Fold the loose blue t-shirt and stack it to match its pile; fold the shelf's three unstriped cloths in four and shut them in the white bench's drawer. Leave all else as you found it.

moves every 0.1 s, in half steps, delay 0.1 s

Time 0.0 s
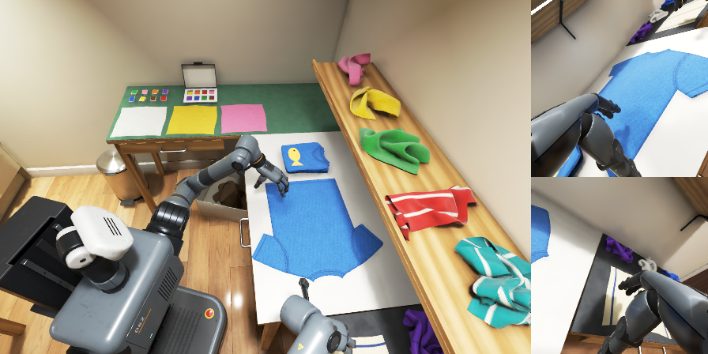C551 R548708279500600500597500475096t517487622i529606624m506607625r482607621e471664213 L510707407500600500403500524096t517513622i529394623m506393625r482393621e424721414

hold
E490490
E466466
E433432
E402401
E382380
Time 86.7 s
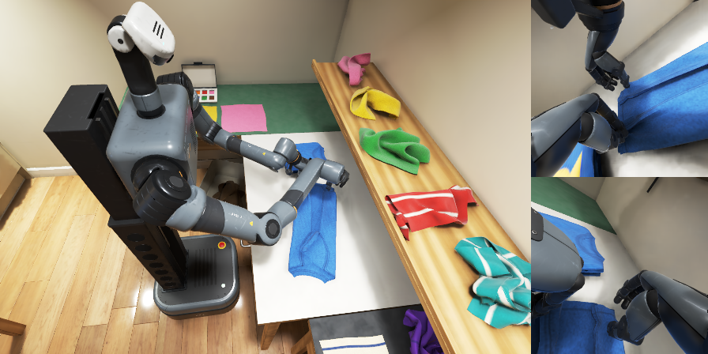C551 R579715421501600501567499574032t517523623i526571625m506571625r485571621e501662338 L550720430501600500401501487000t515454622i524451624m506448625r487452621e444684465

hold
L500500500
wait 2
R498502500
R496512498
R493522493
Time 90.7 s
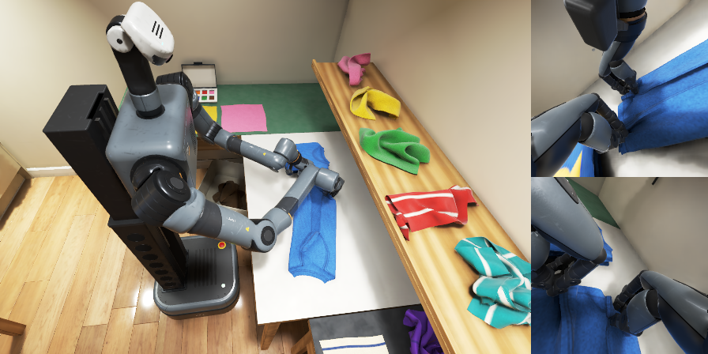C551 R575723417500600501568499574002t516534624i524555626m506551625r487548621e497666334 L550720430500600501401500487000t515454622i524451624m506448625r487452621e444684465

Rt501504499i500495498m500498499
Rt502519494i499489495m500494497
R499508496t504532486i499482491m500490495 L500500500
R499502492500500498500t506539479i498478488m500487493 L499494496
R499494490505500495500t506538480 L499488492498500498500
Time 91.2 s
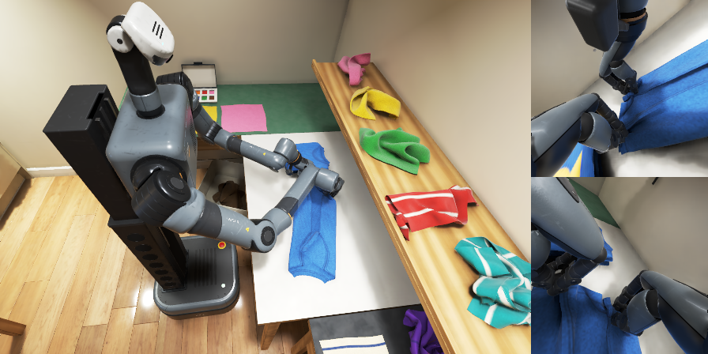C551 R575723417501600501568498574000t515537623i524552625m506551625r487548621e497667333 L550720430500600501401500486000t515454622i524451624m506448625r487452621e444684465

R500484488509500493500i498479489m500487493 L498482486499500496500
R500476488509500491500 L496480485
R500472488509500489500 L494478485500500498500
R498472488511500489500i498478489 L494476485500500496500
R500474488511500489500 L496478485
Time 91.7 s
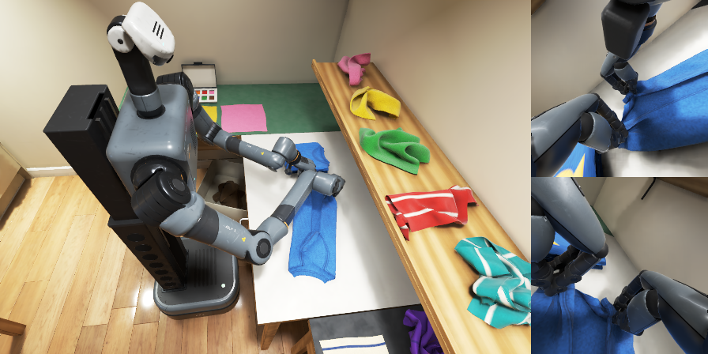C551 R575717414510599510567486573000t515538623i524552625m506551625r487548621e493670325 L549714426504600500401504486000t515454622i524451624m506448625r487452621e444685464

R499476492509500491500 L496480485500500498500
R499478492507500493500m500486493 L495484489500500498500
R499484494507500495500 L497488492e503498504
R499492496 L499492494
R500496498500500498500t507537481
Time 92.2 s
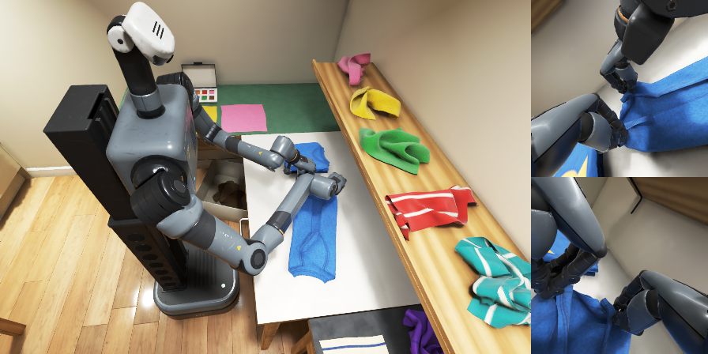C551 R575711412516597517566477572000t515538623i524551625m506551626r487548621e491672321 L548710423505600500401505486000t514454622i524451624m506448625r487452621e445685463

R502500498i498478489
hold
Rt507537480m500486492
Ri498477488
hold
R498498498 L500498498
R499492494502500498500 L499490494500502498500
R499486490504498497500 L498482486
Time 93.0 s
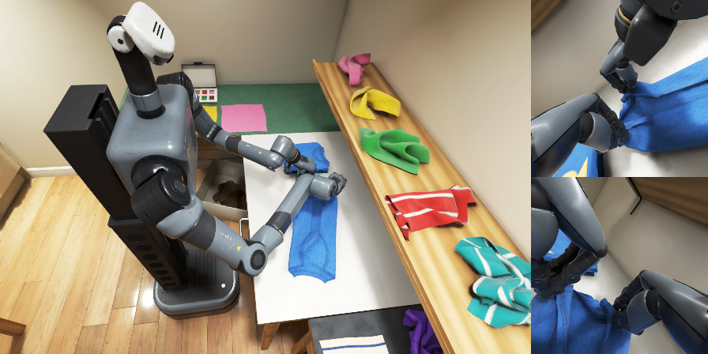C551 R575711411517597517566476572000t515538623i524551625m506551626r487548621e490672320 L548709423505600500401505487000t514454622i524451624m506448625r487452621e445685463

R498480488504498497500 L496478481500502498500
R496478483504498497500 L497476479500502498500
R496478481507498495500 L495474477500502498500
R497478479507498495500 L495474475500502498500
R497478477507500495500 L495474473500504498500
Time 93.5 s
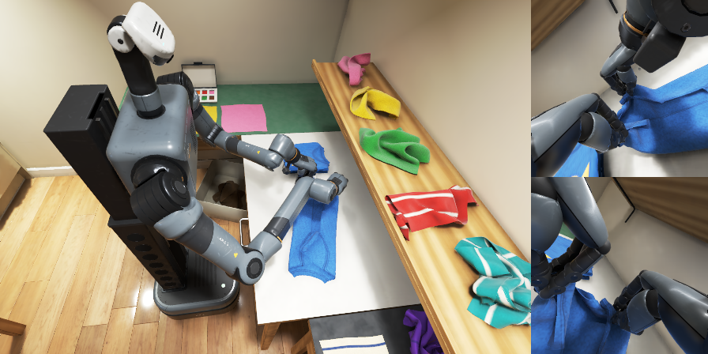C551 R574705407520595523563470571000t515538623i524551625m506551626r487548621e488672314 L547702417507600500401507489000t514454622i524451624m506448625r487452621e447685461

R497476475507498495500 L494472471500504496500
R495478473507498495500 L494474469
R494478471507498493500 L494476467500502498500
R494480469507498493500 L495476463500504496500
R494482467507498495500 L493478463500504496500
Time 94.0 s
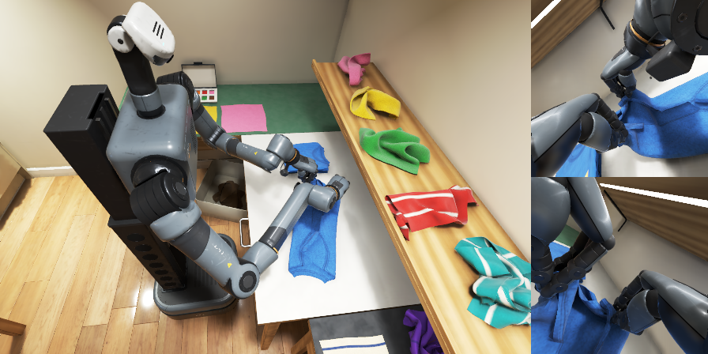C551 R573699399526592529560461570000t515538623i524551625m506551626r487548621e484672305 L546695408510599501401510492000t514454622i524451624m506448625r487452621e450685457

R494484465507496495500 L491480461500504498500
R495486463504496497500 L491482459
R493484459504498497500 L492482453500502498500e520496482
R492484455506498497500 L492484451500504498500e529490494
R490486452504496497500 L490484448500504498500e533486496
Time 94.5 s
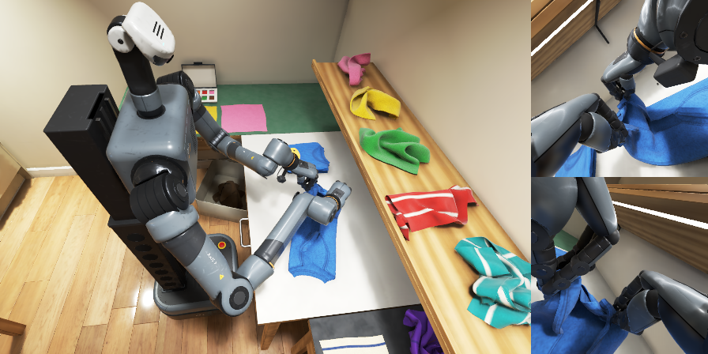C551 R572694389528589535557455569000t515538623i524551625m506551626r487548621e480668294 L544690396512599500401512495000t514454622i524451624m506448625r487452621e456684453

R490490452504496497500 L490486448500504498500e530488490
R492492451504496497500 L490488448500504498500e530488488
R492494451504496497500 L490492448e533484492
R492496453504498497500 L490496448500502498500e537480495
R492500455504498499500 L491502446e535478494
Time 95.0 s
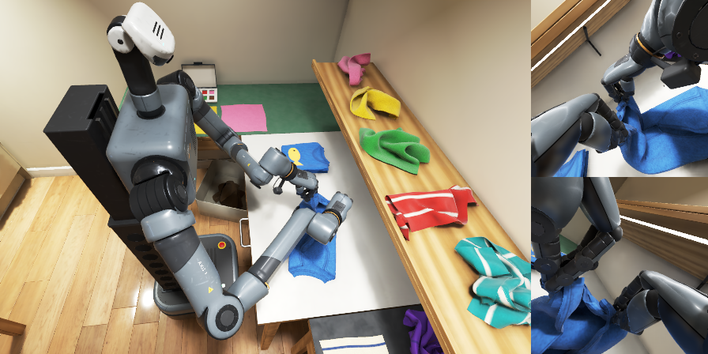C551 R569692375531587540553450569000t515538623i524551625m506551626r487548621e475660281 L541687381514599501401514498000t514454622i524451624m506448625r487452621e465679451

R492506455502496498500 L490506448498504500500e535478490
R491508457502496498500 L490508448e532480488
R491510457502496498500 L491514446500504500500e523488477
R494512455 L491516446e512494467
R494514455502498500500 L490518448500502500500
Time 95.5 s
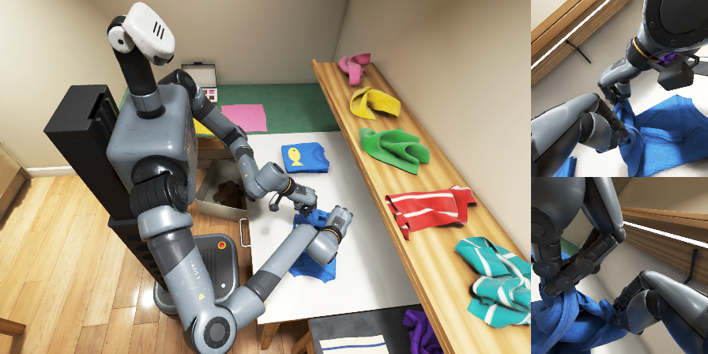C551 R567694363531585542550447569000t515538623i524551625m506551626r487548621e473647271 L539691366515599500401515500000t514454622i524451624m506448625r487452621e472675445

R493516457502498500500e486480484 L490518450500504500500
R493514461502498498500 L492520451
R491516463502496498500 L492520455498502500500
R493516463 L491520457498502500500
R492518465502498500500 L493522459
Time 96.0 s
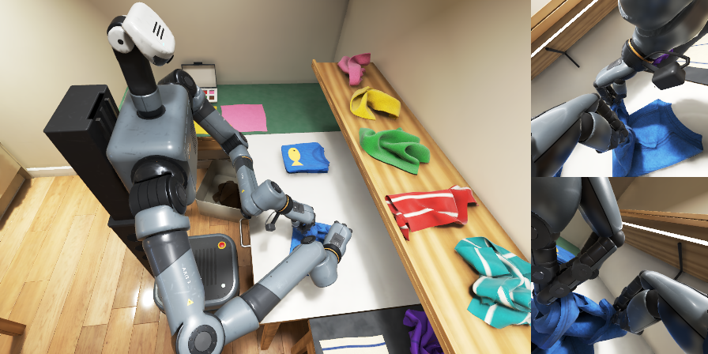C551 R565699351531584545548445569000t515538623i524551625m506551626r487548621e467649269 L537696353514599500401514502000t514454622i524451624m506448625r487452621e473675436

R494520467502498500500 L493522463500502500500e503494476
R496524469 L492524465e512488483
R496526469500498498500 L494528467e520482486
R496526471 L494530469500502500500e522480489
R495526473502498500500 L496528471e520480488
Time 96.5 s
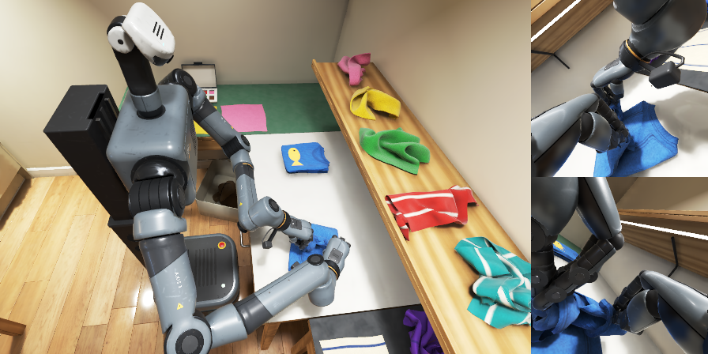C551 R564705343531583547546444569000t515538623i524551625m506551626r487548621e461656271 L535704343514599500401514504000t514454622i524451624m506448625r487452621e476671430

R495528475 L495528473e520478486
R497528477500498500500 L495530475e518478486
R497528479500498498500 L495530477e518478486
R496526481 L497528479498502500500e516480488
R496524481 L496526481e514482488
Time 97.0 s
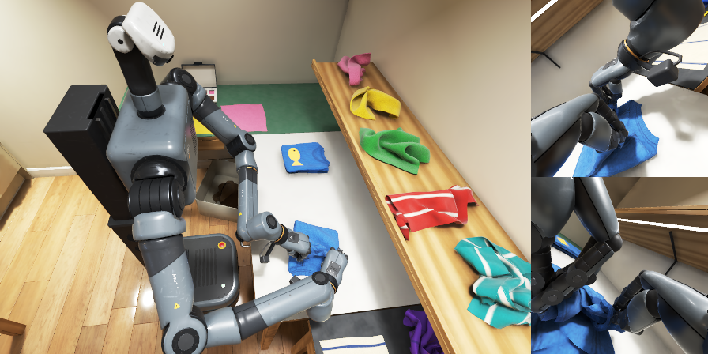C551 R563713337531582548544443569000t515538623i524551625m506551626r487548621e458661274 L534712336515599499401515504000t514454622i524451624m506448625r487452621e481665426

R496522483500498500500 L496524483e510484485
R496520487 L498520486e506488485
R499512494 L499512492
hold
hold
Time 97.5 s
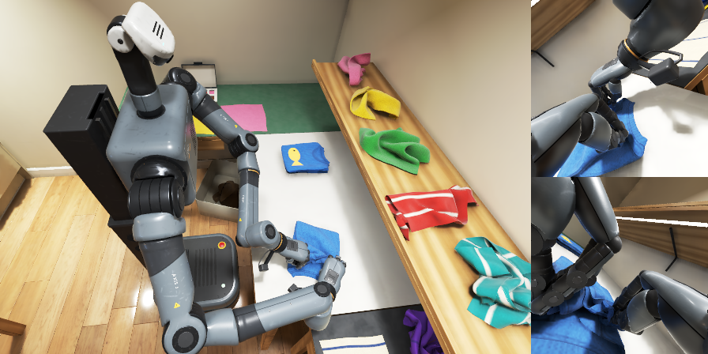C551 R563717334530582548544443569000t515538623i524551625m506551626r487548621e458663275 L533716333514599499401514505000t514454622i524451624m506448625r487452621e483663423

hold
hold
hold
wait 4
R500500498 L496502501e506496501
R502500498 L494504503e510492503
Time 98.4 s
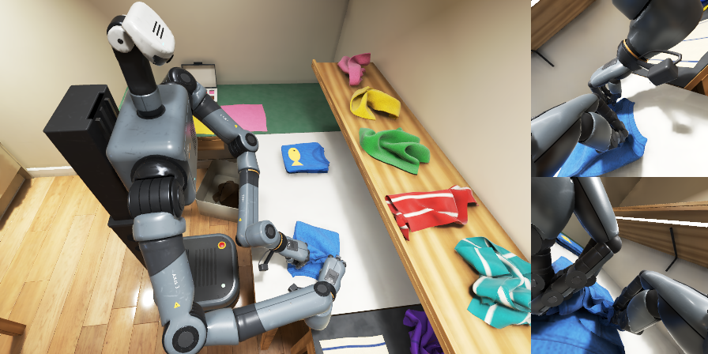C551 R563717334530582548544443569000t515538623i524551625m506551626r487548621e458663275 L533716333514599499401514505000t514454622i524451624m506448625r487452621e483662424

R504502499 L491504505502500500500e509492505
R506502501 L489504507e507492505
R504500500 L491504505e507490505
R502500500 L494504503e508490503
L496502501500500502500e506494503
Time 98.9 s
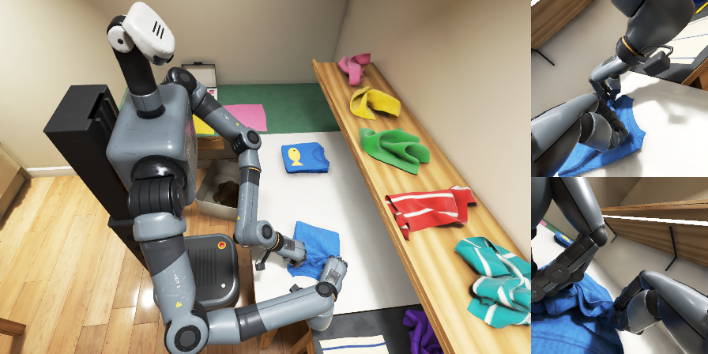C551 R564717334530582548544443569000t515538623i524551625m506551626r487548621e459664276 L531718334514599500401514505000t514454622i524451624m506448625r487452621e485660425

hold
hold
R502498498t507537481i498477489 L498498500
Rt506528487i499484493m500492495r500504501 Lt506477487i499513493m500507495r500496500e508490499
R500498498498502502500t503508496i500500498m500504498r499512501 L496500500t503498498i500497499m500494500r499489501e512484498
R500496498496502503500t502492500i501509499m500514499r499515500 L496500500t502516501i501486501m500487499r499486500e510486497
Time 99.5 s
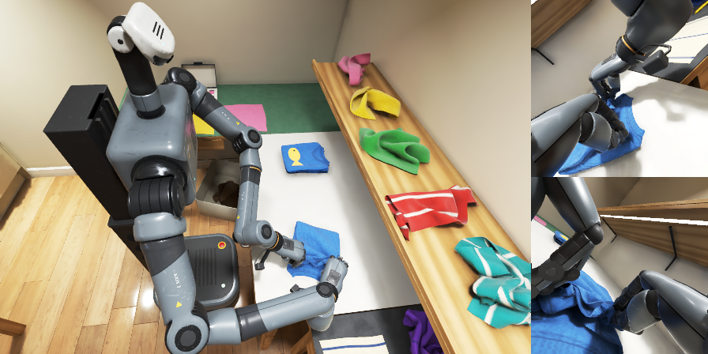C551 R564717334530582548544443569000t515538623i524551625m506551626r487550621e459663275 L530718334514599499401514505000t515454622i524450624m506447625r487451621e487658425

R500496498496500503500t502489500i501513499m500515499r499511500 L496498500t502520502i501486501m500486500r499486500e508486499
R502494500496500503500t502486501i501515500m500513500r499509500 L496498501500498498500t502521502i501488500m500489499r499490499e508486497
R502496500496500503500t500492501i501510501m500505500 Lt501509501m500496500e508486497
R500496498496500501500t500498500i500503500m500501500 L496498500500500500500t500502500
R500496498496500501500t500501500i500499500m500498500 Lt500498500m500501500
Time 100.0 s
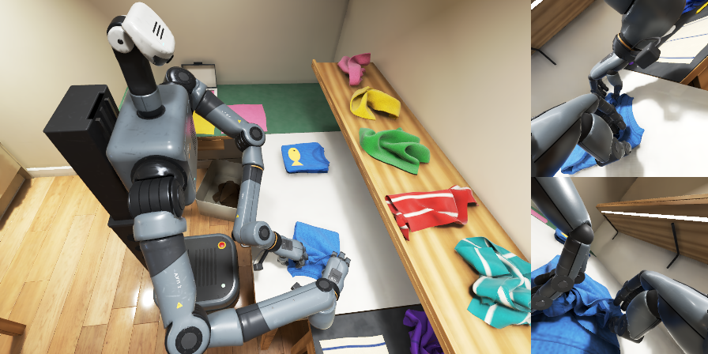C551 R564716333528585544546448572025t517526623i525568625m506568624r486566621e460660273 L529717334515599500401515504024t517475624i525435624m506433624r486434621e489655424

Lm500501500
R502498500t500502500i500501500m500501500r500498500
Rt500508498i500497499m500499499r500496500
Rt501514497i500494499m500497499
Rt501514496i499493498m500496499 L498500500
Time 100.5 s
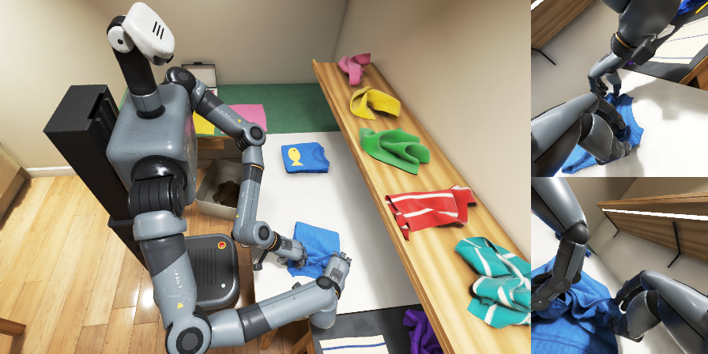C551 R565715333527586543547449572018t517531622i525565624m506566624r486564621e461659273 L529717334514599500401514504022t517473623i525434624m506434624r486434621e489655425

Rt501510497i500495498r500498500
Rt500502500i500498500r500498500
R498496500498500502500t499496502i500502501m500500501 L500494500e504492499
R499490496496498501500t499493503r500498500 L496482500500498502500e510486499
R499482492496498501500i500502501r500498500 L494472499499496506500e514476498
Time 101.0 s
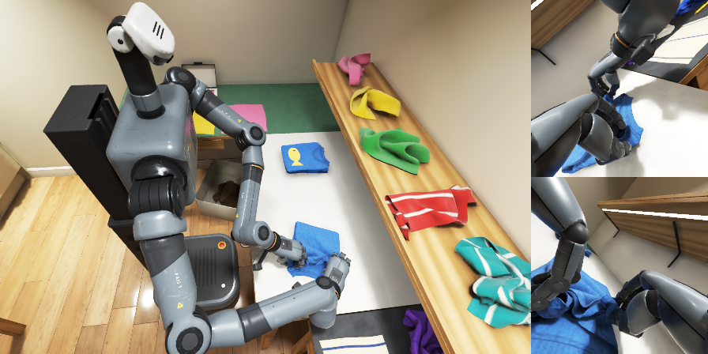C551 R564715332527587542547450573006t517539621i525561623m506563624r486561621e461658272 L529716334514599500401514504022t517473623i525434624m506434624r486434621e490653424

R497478490496498503500t500491502i500503501m500501500r500501500 L494466497501496508500e519464496
R497476490493498505500t500491501i500504501m500503500r499506500 L496466500501496506500e519462494
R499480494493496505500t500493501 L498472502499494506500e514472498
R500488496
R502496500
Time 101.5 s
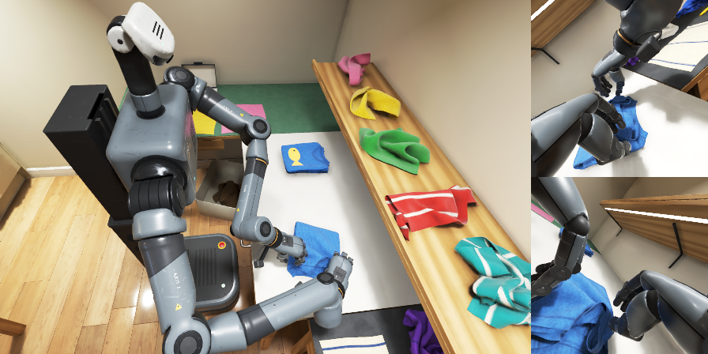C551 R564710330523590538546456577021t517528623i525565624m506566624r486565621e462652269 L527708333508600499400508499022t517473623i525434624m506434624r486434621e494646424

L500500500
R498500500
hold
hold
R505494505498498500500 L502496516500498502500e508488513
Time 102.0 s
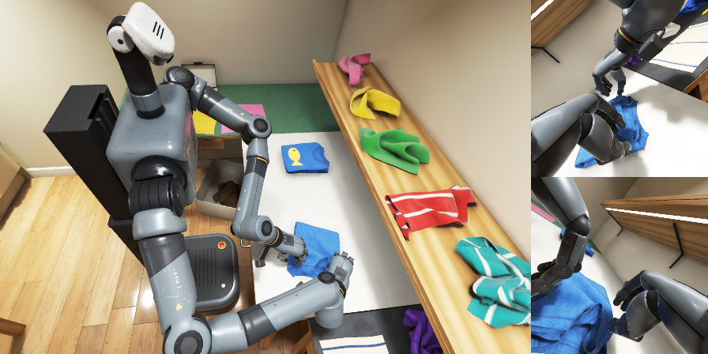C551 R564710330523590538546456577022t517527624i525566624m506566624r486566621e462652269 L527708333508600500400508499022t517473623i525434624m506434624r486434621e494646424

R513488510498496502500 L506490535500494504500e515484528
R516486514496494503500 L508486545500494504500e513488540
R516484516496492503500 L510486552500494504500
R516482518496492501500 L511486558501492506500
R516484520496492501500 L511486560501490506500
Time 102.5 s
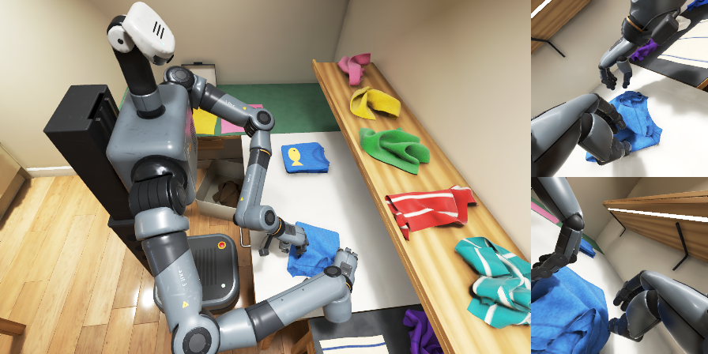C551 R567706333519591537543459580022t517527624i525566624m506566624r486566621e469651271 L529705344505600499400505494022t517473623i525434624m506434624r486434621e497643435

R517486522494492501500 L512488564501490506500
R519492525494492503500 L516490568501490506500e503490557
R519494527496492503500 L515494572501492504500e500490561
R517496528498492502500 L515496572500494502500e498488564
R514498530496494500500 L517496573500496500500
